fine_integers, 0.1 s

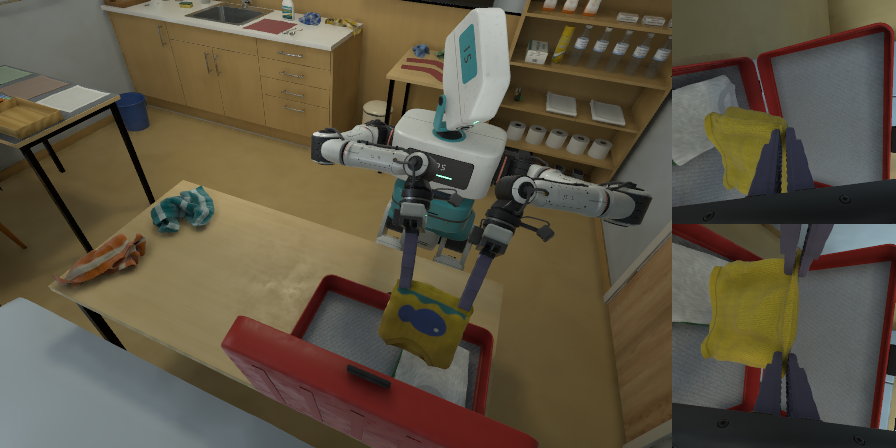R 612 48 332, 72 20 -67, 68 -1 73, 7. L 610 176 334, 73 -7 -67, 68 -2 74, 7. Base. Camera 1131 108 968, -66 -30 -69, -43 90 3
61158,4800,33219,17236,18569,9699,672,60959,17641,33361,17557,16679,6959,664,0,0,0

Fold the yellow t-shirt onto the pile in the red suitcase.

63966,6682,33202,17172,18532,10050,470,63655,19598,33257,17525,16800,7258,587,-2,1,1
